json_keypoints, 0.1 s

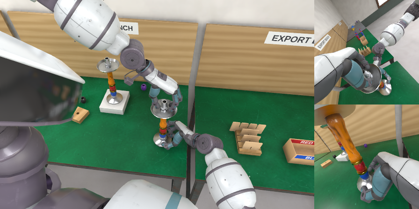R 604 -26 21, -28 72 -64, 93 36 1, 37, tips 23 18 142, 23 98 144, 9 54 93. L 601 -24 250, 0 -1 -100, -30 95 -1, 33, tips 22 -31 154, 34 -85 155, 9 -84 154. Base. Camera 56 -215 865, 64 26 -73, 39 -92 1
{"right": {"points": [637.4, -112.1, 97.7, 577.5, -36.2, 21.1, 631.0, -15.2, 21.5], "thumb": [22.5, 18.1, 142.3], "index": [22.5, 97.8, 143.9], "middle": [8.8, 54.1, 92.6]}, "left": {"points": [600.5, -23.2, 370.0, 593.0, 1.0, 249.8, 609.1, -49.7, 250.3], "thumb": [21.5, -31.1, 153.5], "index": [33.6, -85.0, 154.5], "middle": [8.7, -84.4, 154.2]}, "base": [0.0, 0.0, 0.000]}

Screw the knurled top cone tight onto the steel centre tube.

{"right": {"points": [636.5, -111.2, 89.1, 577.4, -35.3, 12.6, 627.0, -15.8, 12.2], "thumb": [19.5, 20.9, 141.4], "index": [21.4, 94.3, 144.1], "middle": [8.8, 54.1, 92.3]}, "left": {"points": [601.3, -23.1, 370.0, 590.5, 1.3, 250.1, 611.3, -47.6, 250.0], "thumb": [21.6, -31.2, 153.5], "index": [33.3, -85.4, 154.5]}, "base": [0.0, -0.1, 0.000]}
